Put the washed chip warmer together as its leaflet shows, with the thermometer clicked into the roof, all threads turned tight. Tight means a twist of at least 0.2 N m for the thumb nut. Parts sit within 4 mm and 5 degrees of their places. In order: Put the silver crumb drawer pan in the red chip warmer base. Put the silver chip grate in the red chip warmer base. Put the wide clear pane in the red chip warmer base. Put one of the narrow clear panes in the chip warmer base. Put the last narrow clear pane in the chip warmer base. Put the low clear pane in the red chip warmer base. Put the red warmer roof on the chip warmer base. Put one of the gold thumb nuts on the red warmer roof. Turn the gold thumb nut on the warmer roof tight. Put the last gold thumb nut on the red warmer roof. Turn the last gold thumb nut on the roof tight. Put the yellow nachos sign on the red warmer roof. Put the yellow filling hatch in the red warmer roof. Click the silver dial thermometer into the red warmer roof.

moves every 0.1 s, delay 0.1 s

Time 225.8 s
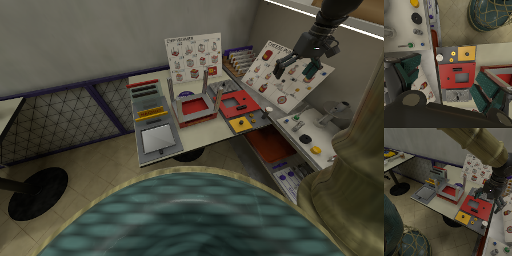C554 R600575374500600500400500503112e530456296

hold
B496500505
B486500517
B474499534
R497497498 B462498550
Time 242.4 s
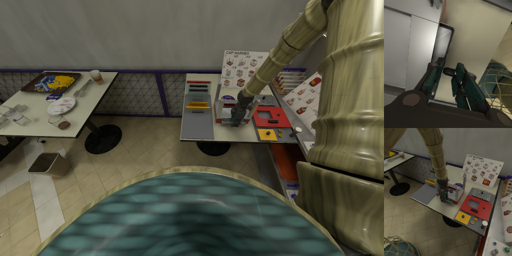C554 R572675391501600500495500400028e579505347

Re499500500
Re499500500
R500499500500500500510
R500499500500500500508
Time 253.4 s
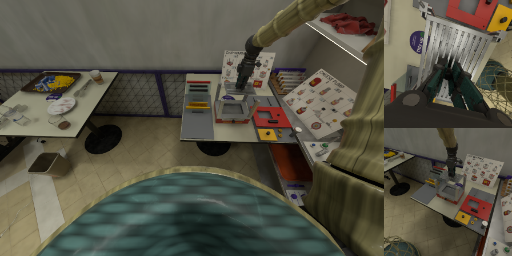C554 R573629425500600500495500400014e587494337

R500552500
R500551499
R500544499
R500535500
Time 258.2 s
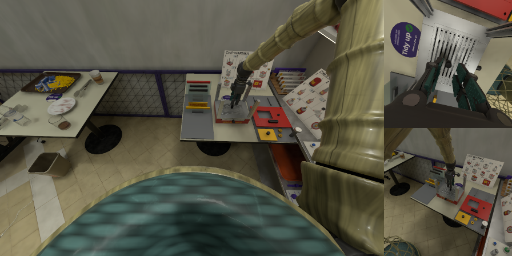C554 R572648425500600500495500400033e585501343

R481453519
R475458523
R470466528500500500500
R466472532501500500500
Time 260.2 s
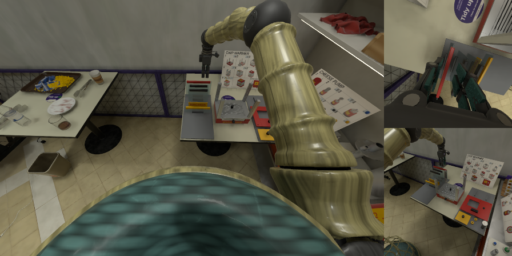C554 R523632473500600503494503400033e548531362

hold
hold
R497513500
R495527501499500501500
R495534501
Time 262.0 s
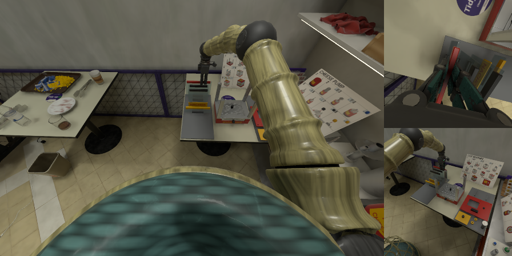C554 R522649474500600502495502400011e546542365

R500469499
R503453498
R508447495
R515446494
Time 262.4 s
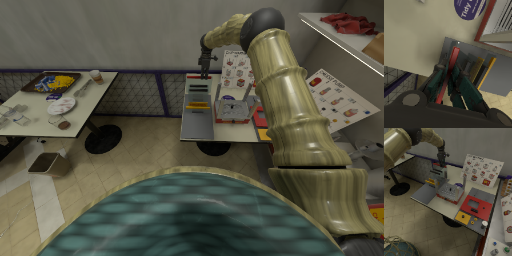C554 R523632473500600502495502400010e548531362

R522449491
R527453488499500501500
R530455486
R534458485500500502500
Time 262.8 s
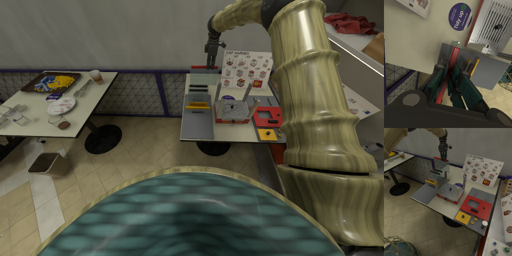C554 R534612468499600501495501400010e557514355

R536461485
R539464483499500501500
R540466482499500501500
R542468482
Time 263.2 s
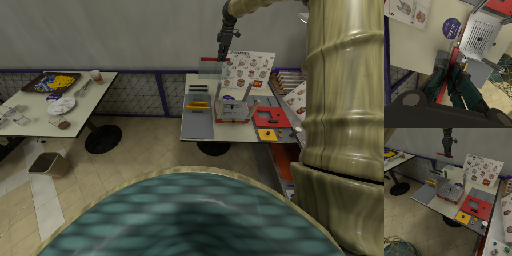C554 R553594459497600501495501400010e569501346

R544470481500500501500
R544474481499500501500
R545477481499499501500
R547482480499499501500
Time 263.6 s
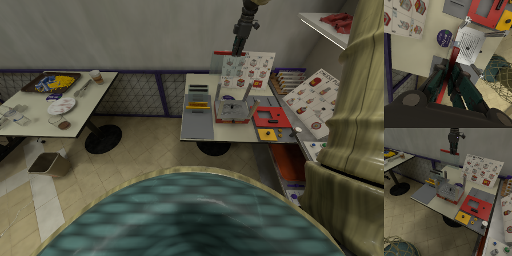C554 R572584451496600501495501400010e583492336

R546489479
R535502484500500501500
R522514491
R510518496
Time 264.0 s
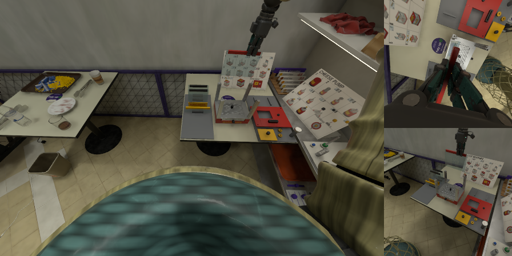C554 R586586445495600501495500400010e593490330

R502514499
R499509499
R498507499
R499504500500500501500
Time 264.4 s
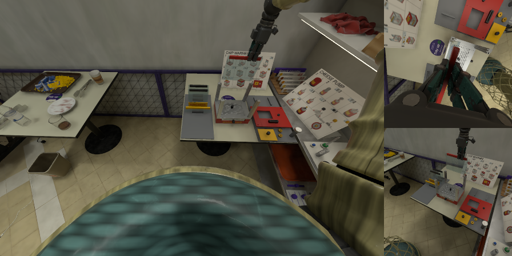C554 R586591445495600501495500400010e594491331

R499501500
hold
hold
hold
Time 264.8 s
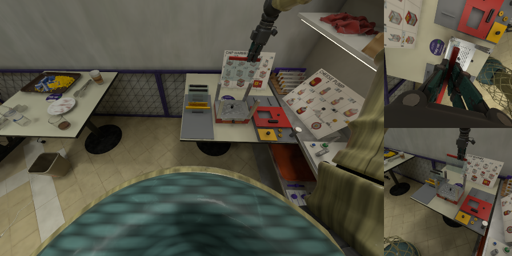C554 R586591444494600500495500400010e594492331

hold
hold
R498500499499500500500
R496502499498500500500
hold
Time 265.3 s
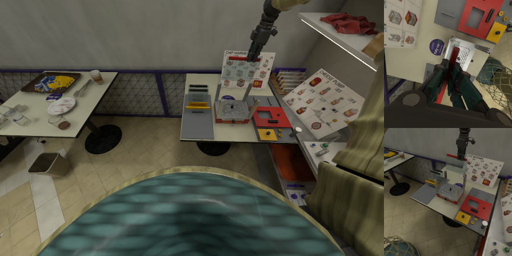C554 R585591444494600500495499400010e594492332

hold
hold
hold
hold
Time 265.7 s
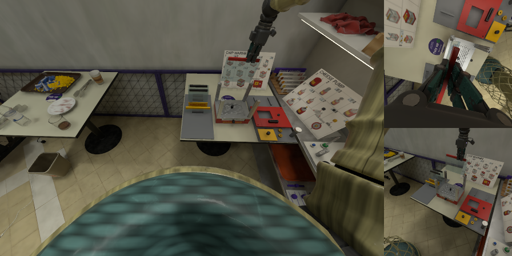C554 R585592444494600499495498400010e593492332

hold
R499501499
R499503499
R499504499
R500504500
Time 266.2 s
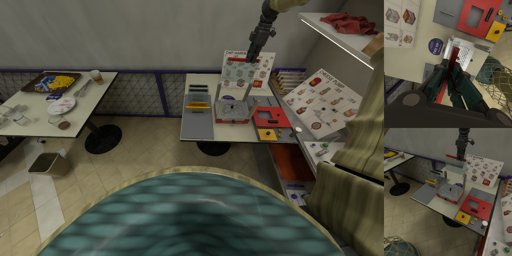C554 R585593444494600499495498400010e594493333

R501504500500499500500
R501503499
R501503499500500499500
R500502499
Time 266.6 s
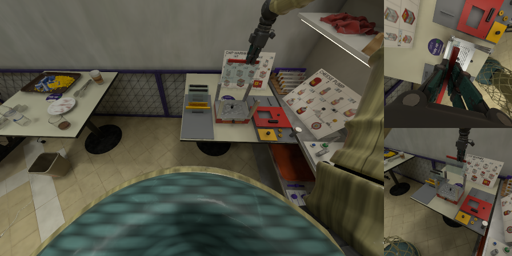C554 R585595444495600499496498400010e594493333

R497501500500500498500
R496501500500500497500
R496502500500500497500
R496502499500500497500
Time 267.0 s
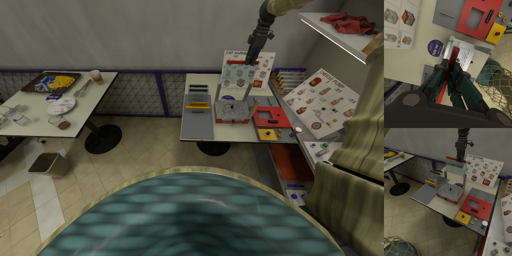C554 R584596444499600499496499400010e591493334

hold
hold
R500499500
hold
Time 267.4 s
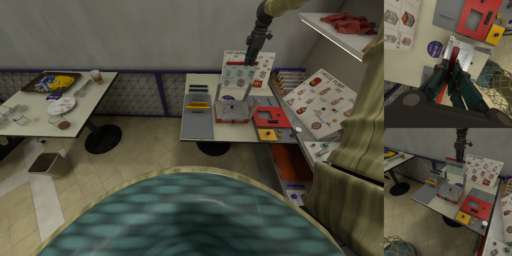C554 R584597444500600499496499400010e590492334

R499501500
R499511500
R499524499
R500537500
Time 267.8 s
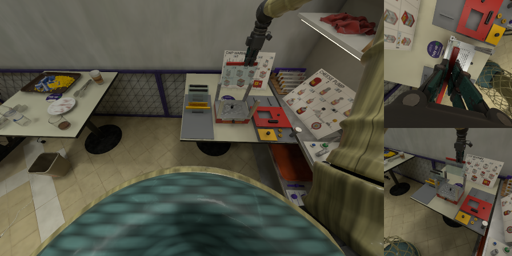C554 R584600445500600499496499400010e590494336

R500543500
R499546500
R498545500
R498540499
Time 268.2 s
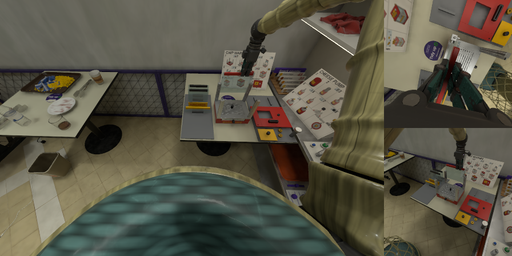C554 R584619444500600498496498400010e590503342

R499532499
R499521499
R499513499
R499508499
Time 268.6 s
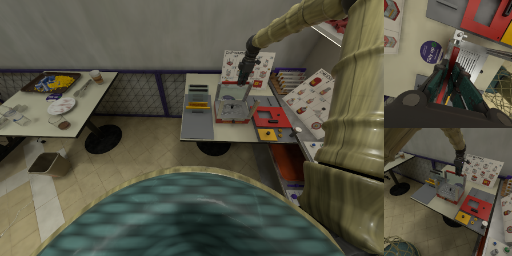C554 R583633444500600499496499400010e589508345

R499507499
R499504499
hold
hold
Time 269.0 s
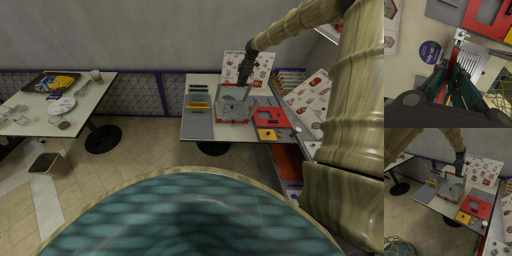C554 R584634445500600499496499400010e590509346

R499499500
hold
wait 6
R499499500500500500519
hold
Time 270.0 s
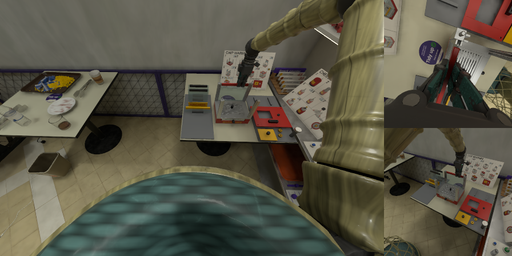C554 R583634445500600499496499400011e590509346

hold
hold
hold
hold
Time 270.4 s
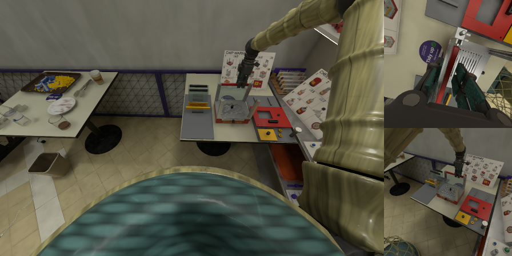C554 R583634445500600499496499400030e590509346

R500486499
R497472499500500500504
R483466499
R467469500
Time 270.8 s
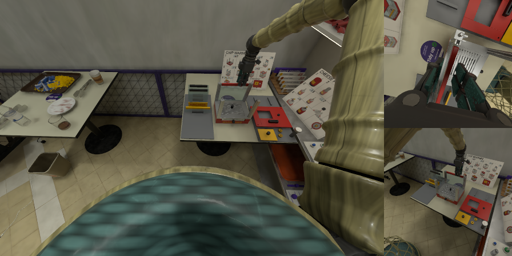C554 R582627445500600499496499400033e588504343

R454478502501500499500
R448488503
R445495502501500500500
R445498502
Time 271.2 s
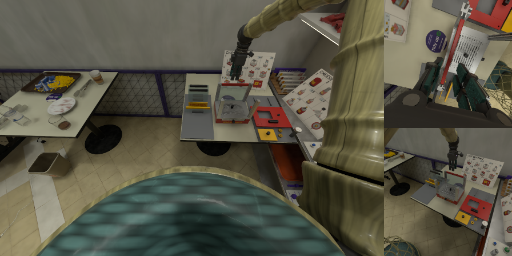C554 R563619446501600500496500400034e576499344

R445501502501501501500
R444503502
R445506502501500500500
R446509502501500500500
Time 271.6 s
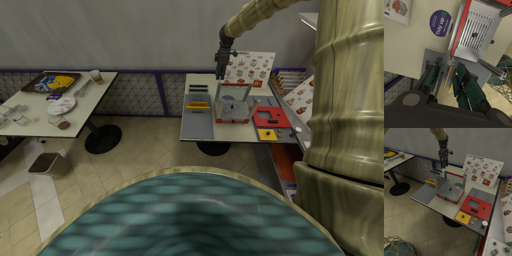C554 R536620447500600502495502400034e561500347

R448515502502500500500
R454520501
R469525501
R485525501
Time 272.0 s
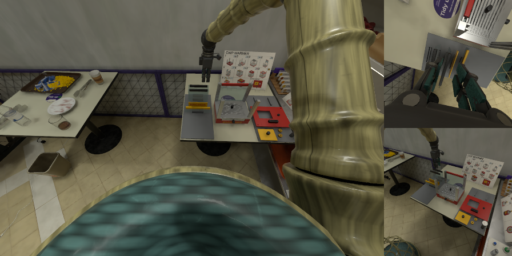C554 R518626448501600503495503400034e549505351

R496516500
hold
hold
R500499499
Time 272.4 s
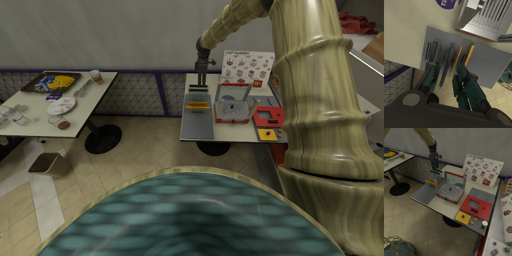C554 R515632449500600503495503400034e548507352

hold
hold
hold
hold
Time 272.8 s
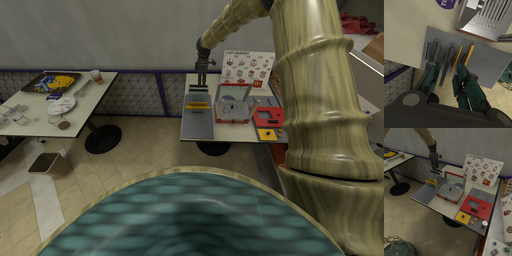C554 R516632448500600503495503400034e548507352

R498514501499501500500
R496528502
R496535501499501500500
R498530501
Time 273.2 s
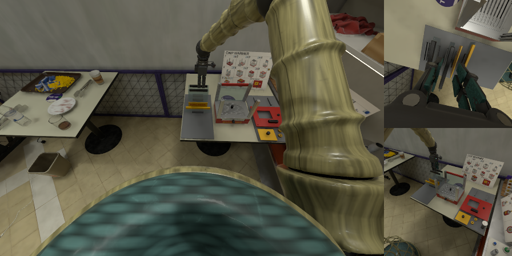C554 R515642449500600502494502400034e546514355

R499522499
R500514499
hold
R500502500
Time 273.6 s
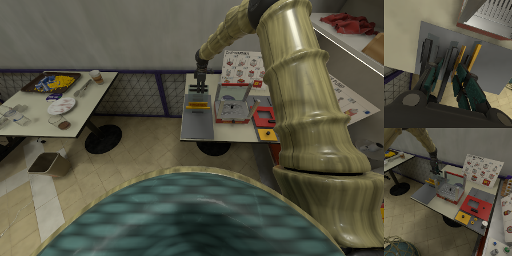C554 R514649449500600502494502400034e546518357

R499499500
R499499500500500500466
hold
hold
